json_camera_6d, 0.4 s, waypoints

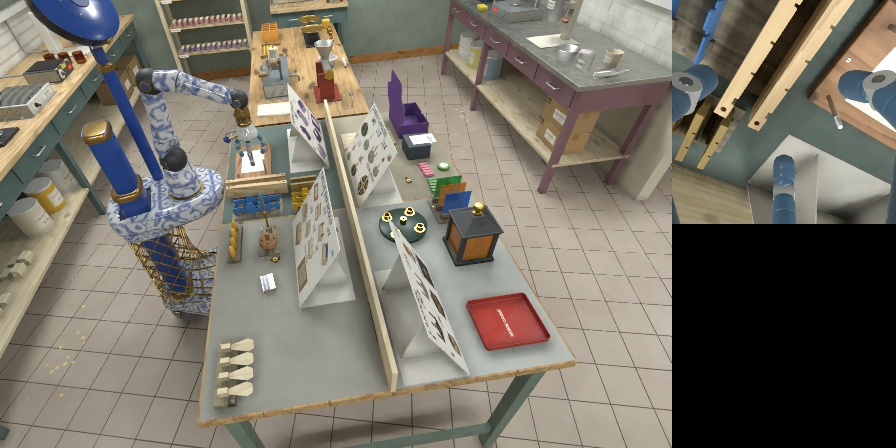R -358 -293 1624, 6 72 69, -18 -68 71, 87, tips 0 -57 147, 42 24 147, -42 24 147. Base. Camera 1095, -6 -72 -70
{"arm": {"position": [-0.358, -0.293, 1.624], "rotation": [-0.982, 0.165, -0.092, -0.181, -0.676, 0.715], "gripper": 0.087, "thumb": [0.000, -0.057, 0.147], "index": [0.042, 0.024, 0.147], "middle": [-0.042, 0.024, 0.147]}, "base": [0.000, 0.000, 0.000]}

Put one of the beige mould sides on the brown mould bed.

{"arm": {"position": [-0.367, -0.259, 1.698], "rotation": [-0.987, 0.145, -0.067, -0.149, -0.684, 0.714], "gripper": 0.060, "thumb": [0.000, -0.042, 0.147], "index": [0.032, 0.018, 0.147], "middle": [-0.032, 0.018, 0.147]}, "base": [0.000, 0.000, 0.000]}
